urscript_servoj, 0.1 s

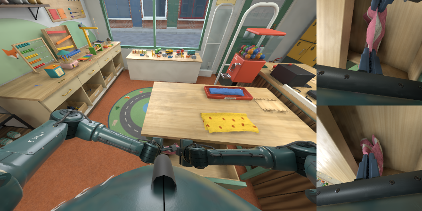R joints 50 43 -99 121 13 -68 7, 365 -102 790, 49 16 -86, -87 6 -49, 2. L joints 64 21 -113 111 21 -65 16, 369 -7 786, 45 -24 -86, -87 7 -48, 3. Torso joints 434. Base. Head 2 44. Camera 111 3 1366, 72 3 -69, 4 -100 0
servoj([0.8656, 0.7423, -1.7305, 2.1143, 0.2312, -1.1795, 0.1271]) # right
rq_move(250) # right
servoj([1.1202, 0.3622, -1.9808, 1.9304, 0.3654, -1.1377, 0.2826]) # left
rq_move(249) # left
set_torso([0.434])
set_base([0.000, 0.000, 0.0000])
set_head([0.0364, 0.7674])

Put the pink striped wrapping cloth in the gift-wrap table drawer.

servoj([0.8462, 0.7399, -1.7383, 2.1123, 0.2262, -1.1789, 0.1336]) # right
rq_move(252) # right
servoj([1.1036, 0.3582, -1.9867, 1.9279, 0.3754, -1.1400, 0.2827]) # left
rq_move(250) # left
set_base([0.000, 0.000, -0.0003])
set_head([0.0347, 0.7678])
